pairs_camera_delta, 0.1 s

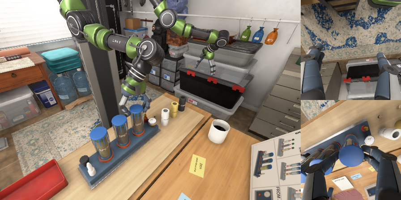R -58 42 564, 1 81 59, 89 -27 36, 49, tips 0 -33 145, 12 33 146, -12 33 146. L 392 -221 1002, 0 81 59, -55 -49 68, 126, tips 0 75 145, 12 -74 147, -12 -74 147. Base. Camera 1383, -1 -81 -59

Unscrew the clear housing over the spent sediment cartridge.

R: position x=+0 y=+0 z=+0 rotation rx=-0.2 ry=-23.9 rz=-17.3 grip=-16 thumb thumb_x=+0 thumb_y=+33 thumb_z=-13 index index_x=+0 index_y=-27 index_z=-8 middle middle_x=+0 middle_y=-27 middle_z=-8 | L: position x=+0 y=+0 z=+0 | base forward=+0 left=+0 turn_left=+0.0
